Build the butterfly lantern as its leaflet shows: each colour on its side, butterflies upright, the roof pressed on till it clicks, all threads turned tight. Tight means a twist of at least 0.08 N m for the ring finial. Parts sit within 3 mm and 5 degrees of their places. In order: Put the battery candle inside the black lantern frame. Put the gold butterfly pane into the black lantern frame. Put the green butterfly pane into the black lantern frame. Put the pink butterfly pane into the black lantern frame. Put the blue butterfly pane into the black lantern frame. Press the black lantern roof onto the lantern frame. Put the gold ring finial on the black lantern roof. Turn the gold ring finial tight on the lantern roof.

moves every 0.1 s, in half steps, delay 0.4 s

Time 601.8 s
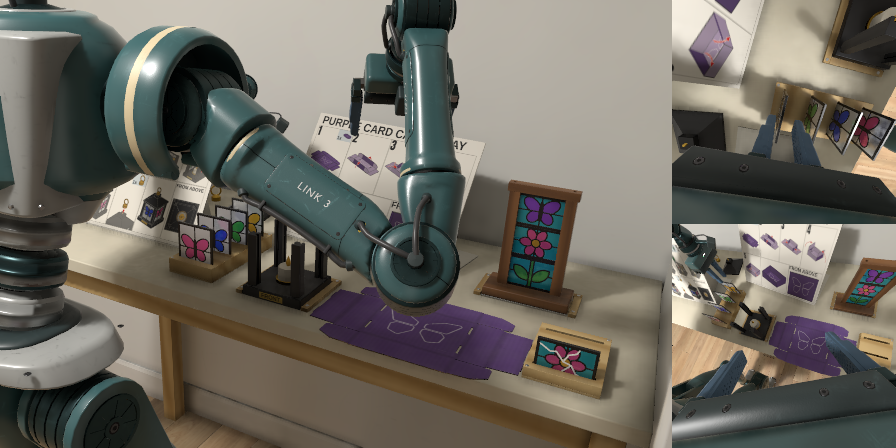C520 R523546481498577564600501503110e522565402 L457604582509599495455500411023e381546560

L500542500
L499534502
L500520500
hold
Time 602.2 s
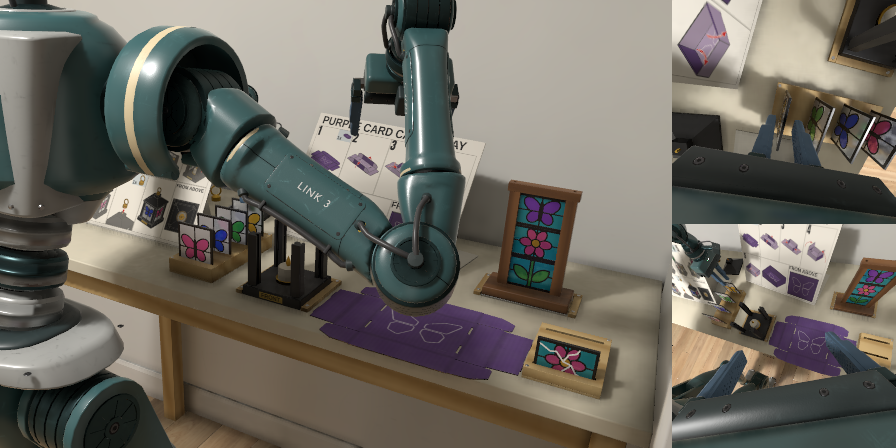C520 R523546481498577564600501503110e522565402 L457611583509599495455500411023e382549559

hold
L500500500501500498476
hold
L500500500500500500500
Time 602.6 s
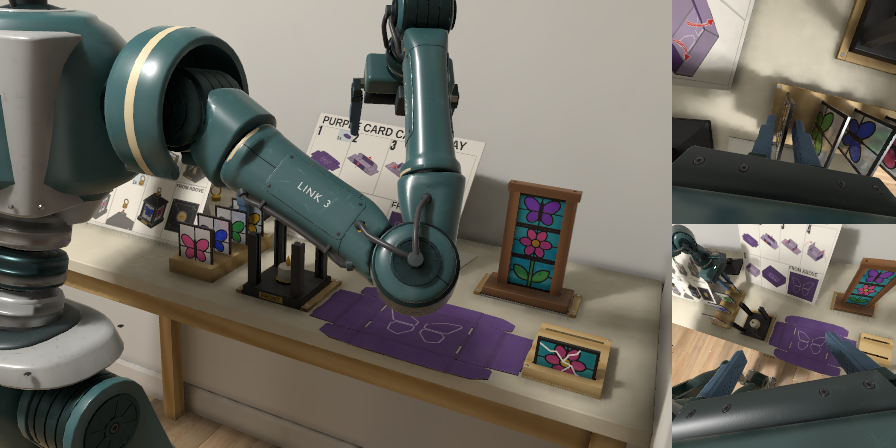C520 R523546481498577564600501503110e522565402 L457618583509599495456500410023e383552558

hold
hold
hold
hold
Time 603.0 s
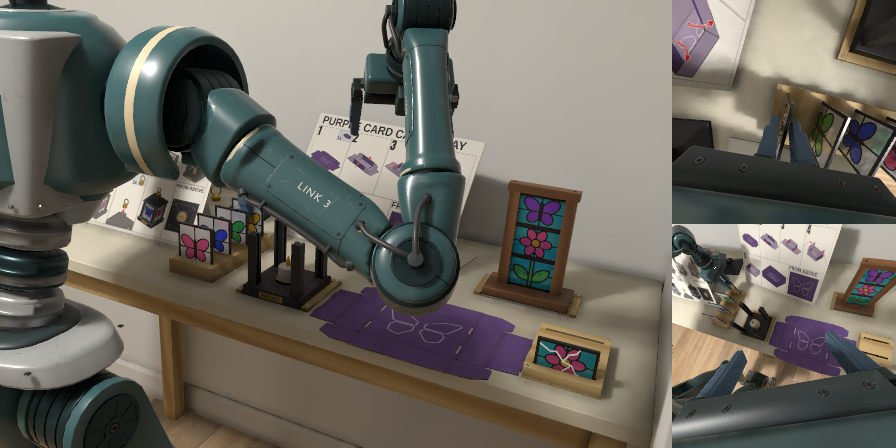C520 R523546481498577564600501503110e522565402 L457618583510599496456500410011e382552558

hold
L500474500
L500446500
L500418500
L502404497
L513400482
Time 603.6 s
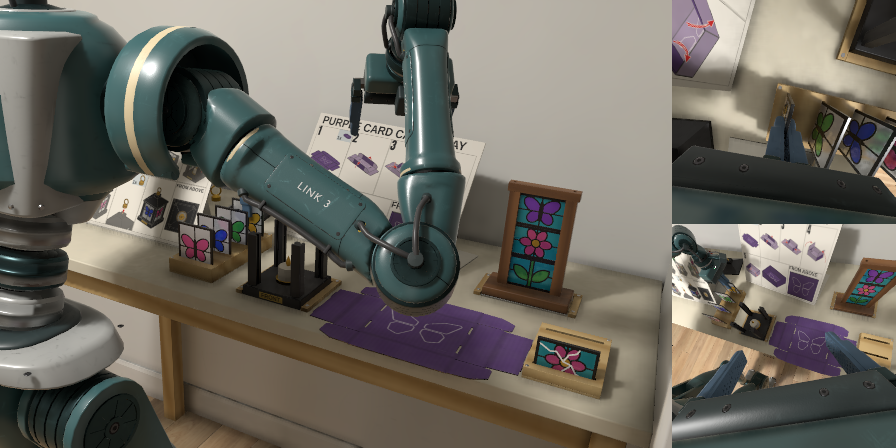C520 R523546481498577564600501503110e522565402 L457618583509599496456500410003e382552558

L525410464
L542436441
L555464424
L563484417
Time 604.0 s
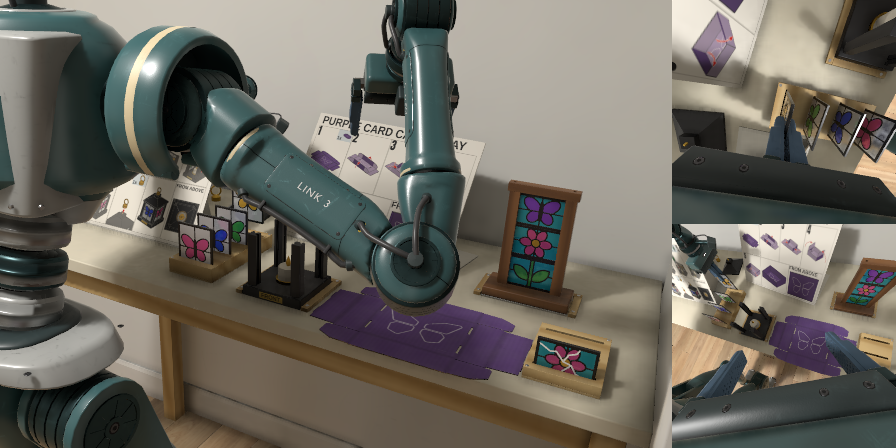C520 R523546481498577564600501503110e522565402 L457602582510599496456501410003e381545560

L564490416
L564492413
L563492414
L561492416
